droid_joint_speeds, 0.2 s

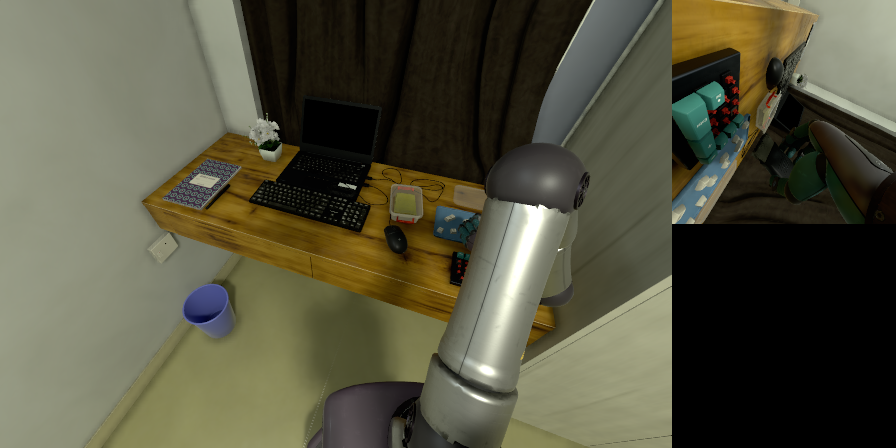R joints 20 43 -34 115 -65 -85 -46, 533 -237 116, 90 -32 -29, 34 94 0, 36, tips 15 22 124, 22 72 125, 4 73 125, -12 64 121, -28 68 110. Torso joints 559. Base. Camera 21 153 694, 68 1 -74, 1 -100 0

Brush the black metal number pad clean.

[0.03, 0.04, 0.01, 0.29, 0.00, -0.16, -0.31, 0.79, 0.000, 0.000, 0.000, 0.000, 0.000, 0.000, 0.000, 0.000, 0.000, 0.000, 0.000, 0.000, 0.000, 0.000, 0.000, 0.000, 0.000, 0.000, 0.00]
